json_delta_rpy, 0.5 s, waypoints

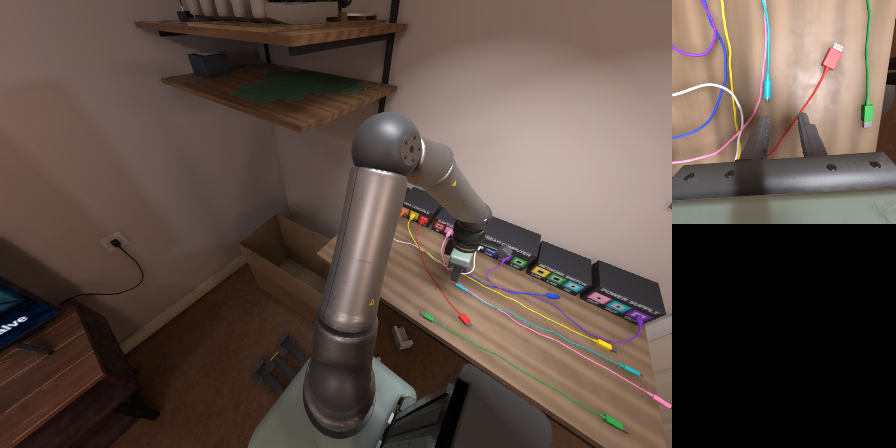R -73 -452 90, -18 -1 -98, -4 100 0, 32. Base. Camera -17 86 684, 44 -56 -70, -79 -61 0

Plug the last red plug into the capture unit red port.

{"arm": {"position": {"x": -76.2, "y": 74.3, "z": -27.7}, "rotation": {"roll": 0.4, "pitch": -0.3, "yaw": -26.9}}, "base": {"forward": -0.1, "left": 0.0, "turn_left": 0.0}}
